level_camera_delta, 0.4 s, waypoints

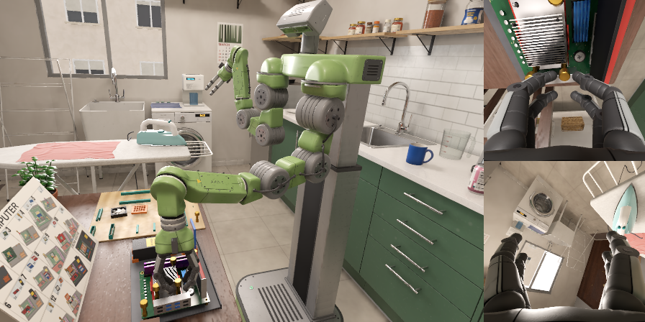R -127 150 1649, -45 62 64, -54 39 -75, 126, tips 18 -74 147, 18 74 147, -18 74 147, -18 -74 147. L -139 541 580, 7 98 -18, 97 -3 23, 23, tips 18 19 146, 18 -19 147, -18 -19 146, -18 19 146. Base. Camera 1381, 1 34 94, 100 -4 0

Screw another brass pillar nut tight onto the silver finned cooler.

R500500500t500500500m500500500r500500500 L499501499500502500487t500493500i500507500m500507500r500493500 B500500500
